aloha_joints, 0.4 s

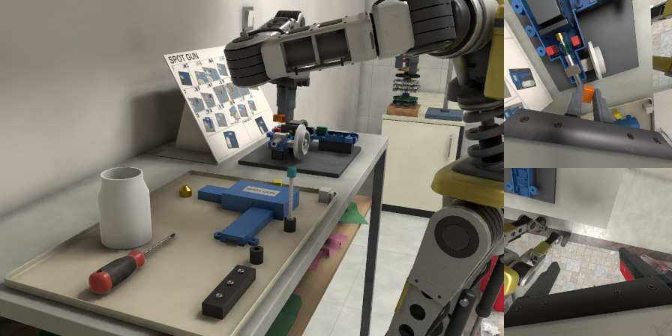R joints 108 78 -94 126 101 -99 4, 330 -309 221, 0 0 -100, 71 -71 0, 110. L joints 73 33 -72 105 78 -102 -34, 423 112 135, 1 1 -100, -97 23 0, 19. Torso joints 467. Base. Camera -328 1050 391, 64 -70 -31, -74 -68 1
[1.276, 0.572, -1.265, 1.833, 1.355, -1.774, -0.598, 0.17, 1.878, 1.363, -1.642, 2.201, 1.756, -1.719, 0.066, 1.00, 0.467, 0.000, 0.000, 0.000]

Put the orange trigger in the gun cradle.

[1.318, 0.354, -1.327, 1.717, 1.351, -1.750, -1.013, 0.13, 1.878, 1.364, -1.642, 2.201, 1.757, -1.720, 0.066, 1.00, 0.467, 0.000, 0.000, 0.000]
